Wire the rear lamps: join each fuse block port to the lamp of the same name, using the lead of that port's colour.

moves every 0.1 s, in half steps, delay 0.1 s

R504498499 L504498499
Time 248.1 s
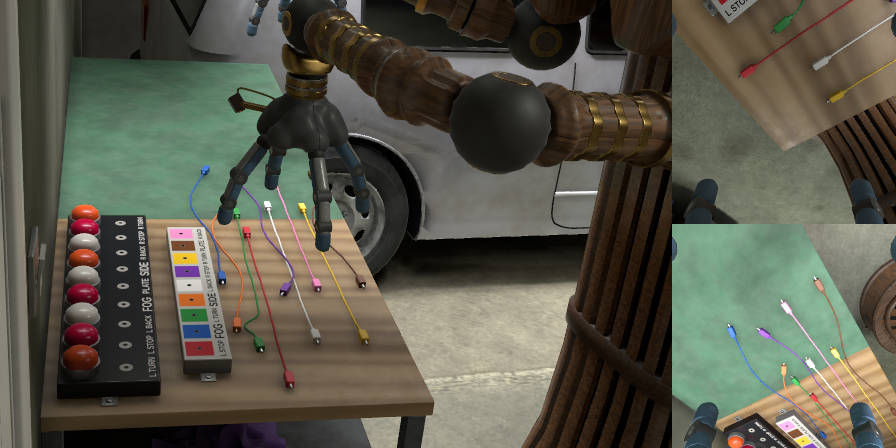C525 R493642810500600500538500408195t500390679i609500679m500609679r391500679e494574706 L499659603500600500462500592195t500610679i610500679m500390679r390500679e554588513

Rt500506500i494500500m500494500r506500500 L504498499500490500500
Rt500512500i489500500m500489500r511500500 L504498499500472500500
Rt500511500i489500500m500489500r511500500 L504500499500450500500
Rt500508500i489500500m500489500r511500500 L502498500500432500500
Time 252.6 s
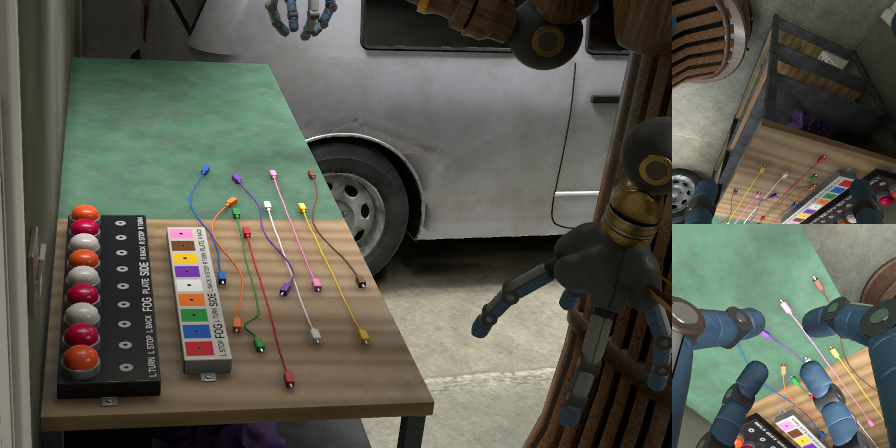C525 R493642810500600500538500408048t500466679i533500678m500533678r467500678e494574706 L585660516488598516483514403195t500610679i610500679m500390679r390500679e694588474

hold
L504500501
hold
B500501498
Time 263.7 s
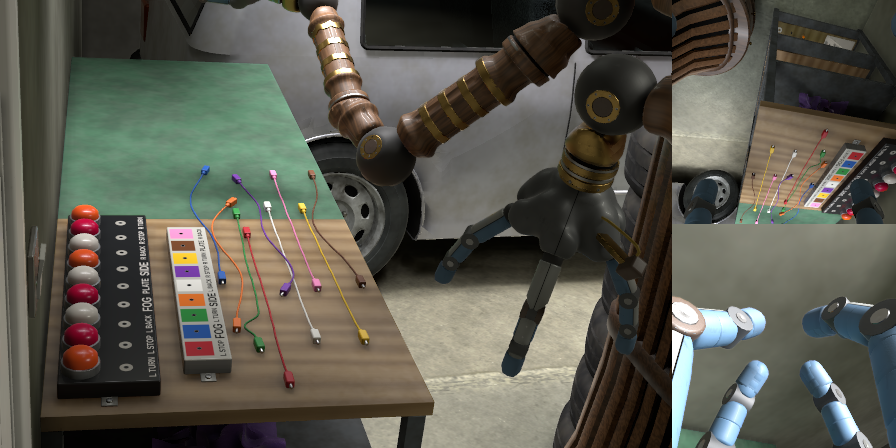C525 R433604782403483515518484597048t500466679i534500678m500534678r466500678e541668691 L571643512491598519465515407195t500610679i610500679m500390679r390500679e670571451

R503504462505480485500e528514549
R505506462505482485500e528512547
R505508462505482485500e530512546
R507512461503484485500e529512544
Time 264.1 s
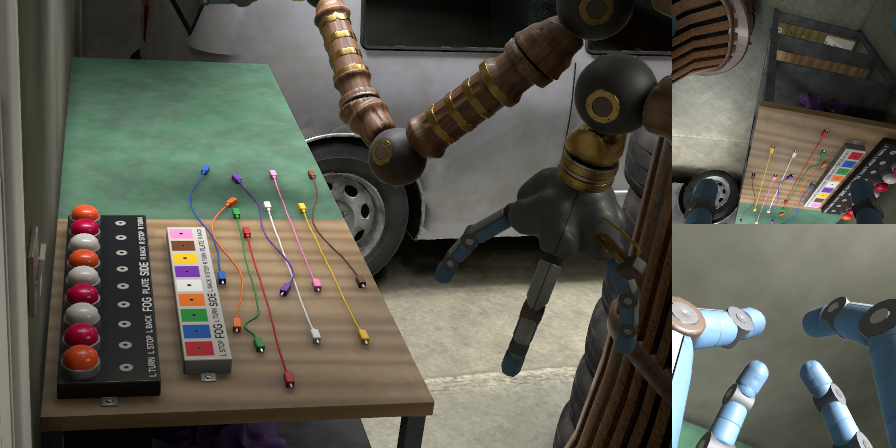C525 R433606773400495501502479598048t500466679i534500678m500534678r466500678e547671701 L571643512491598519465515407195t500610679i610500679m500390679r390500679e670571451

R510514463500486484500e529510542
R512516462500486484500e530510540
R513518460500488484500e530508540
R515526459500488482500e531508536
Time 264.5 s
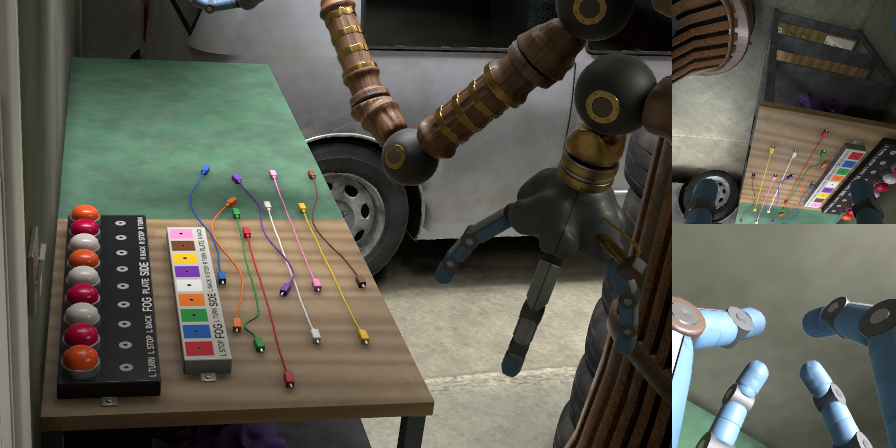C525 R435610764401507491490479597048t500466679i534500678m500534678r466500678e555674709 L571643512491598519465515407195t500610679i610500679m500390679r390500679e670571451

R517534459497488480500e533508533
R517540459497488480500e535508533
R518546457497490480500e536510530
R521550458495490479500e535510527
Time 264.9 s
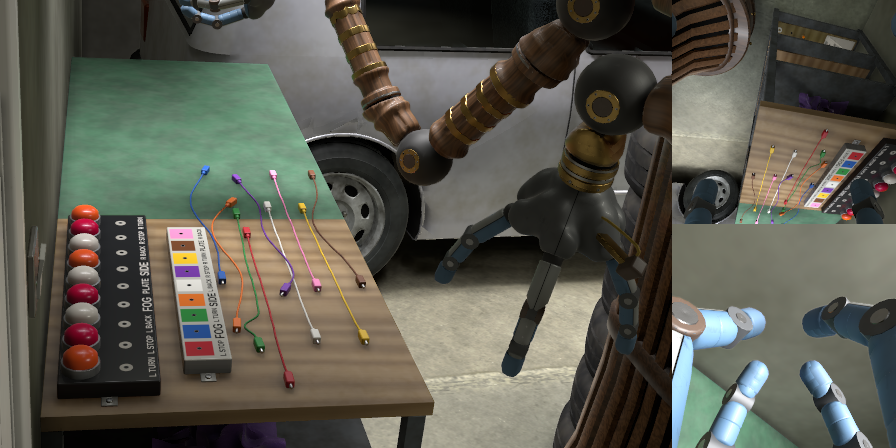C525 R438619754404522484480483596048t500466679i534500678m500534678r466500678e563676716 L571643512491598519465515407195t500610679i610500679m500390679r390500679e670571451

R523554458494492477500e533508525
R527558457494492477500e534510523
R529562458494492477500e535510518
R529562458494492477500e535508516
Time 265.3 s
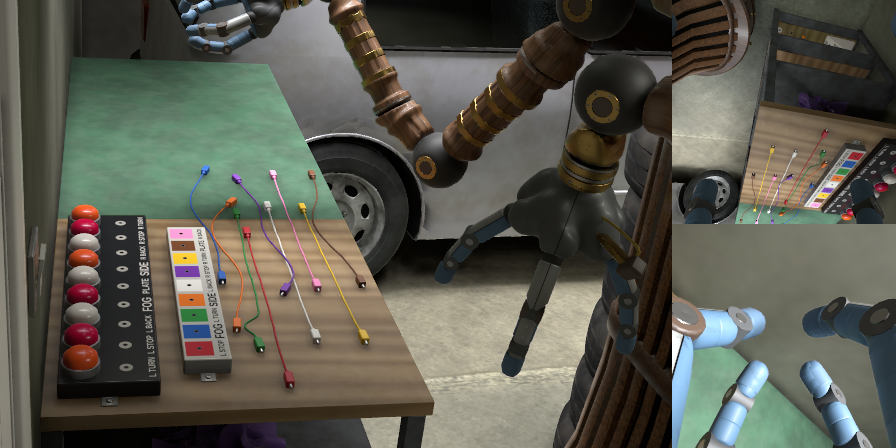C525 R443632744410537478473491596048t500466679i534500678m500534678r466500678e571679720 L571643512491598519465515407195t500610679i610500679m500390679r390500679e670571451

R531564458492494477500e534508514
R533564459492496477500e534510512
R535562459492496477500e532508513
R538562460492494477500e529506511
